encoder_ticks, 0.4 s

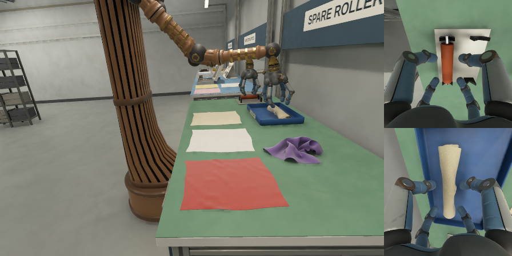R joints -18 39 42 63 -22 -84 -154, 832 -289 900, 17 -1 -99, -70 71 -12, 86, tips 0 -53 179, 52 0 179, 0 52 179, -53 0 179. L joints -9 30 -3 67 1 -97 146, 751 123 885, 0 0 -100, 70 -71 0, 78, tips 0 49 179, 49 0 179, 0 -49 179, -49 0 179. Torso joints 545. Base. Camera 436 -1435 1186, -9 93 -34, 100 7 -7
1842,2494,2527,2761,1794,1094,299,86,0,-53,179,52,0,179,0,52,179,-53,0,179,1951,2394,2018,2813,2062,939,3705,78,0,49,179,49,0,179,0,-49,179,-49,0,179,545,0,0,2048

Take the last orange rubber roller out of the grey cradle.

1828,2489,2544,2814,1784,1029,333,92,0,-56,179,56,0,179,0,56,179,-56,0,179,1950,2393,2019,2793,2061,962,3705,78,0,49,179,49,0,179,0,-49,179,-49,0,179,545,0,0,2048
